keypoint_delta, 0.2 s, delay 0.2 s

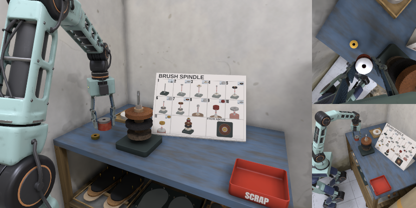R -212 340 789, 0 100 0, 89 0 46, 56. Base. Camera 443, 0 31 95, 100 0 0

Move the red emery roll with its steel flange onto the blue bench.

R496557501509501493491501506 B500500500
